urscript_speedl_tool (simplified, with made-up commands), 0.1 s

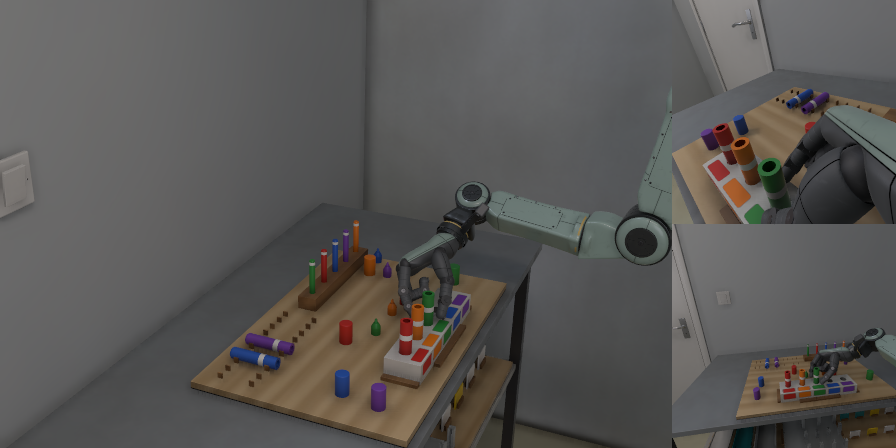R 176 821 1508, 6 70 -71, -100 -1 -9, 19, tips 19 29 149, 20 81 150, 8 53 79, -14 51 72. Base. Camera 899, 0 39 92, 100 0 0

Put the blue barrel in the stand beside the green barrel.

speedl(in_tool([0.028, -0.001, -0.042, 0.00, 0.00, 0.00]), a=5)
rq_move(214)
set_thumb([0.000, 0.000, 0.000])
set_index([0.000, 0.000, 0.000])
set_middle([0.000, 0.000, 0.000])
set_ring([0.000, -0.004, 0.023])
set_base([0.000, 0.000, 0.00])
